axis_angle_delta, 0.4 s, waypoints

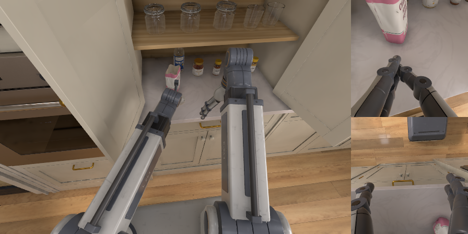R 441 -241 167, 0 0 -100, 0 100 0, 126, tips 0 -75 146, 12 74 147, -12 74 147. L 623 -85 81, 68 -17 -72, -29 -96 -4, 0, tips 0 -20 142, 12 -24 158, -12 -24 158. Camera 36 -9 683, 62 -7 -79, -12 -99 0

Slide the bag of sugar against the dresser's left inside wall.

right position: 0.0 0.0 0.0; rotation: -0.93 -0.35 -0.12 0.1
left position: 2.6 -4.0 -2.7; rotation: -0.24 -0.92 -0.32 15.9; thumb: 0.0 -1.4 -1.5; index: 0.0 0.9 -0.1; middle: 0.0 1.0 -0.1
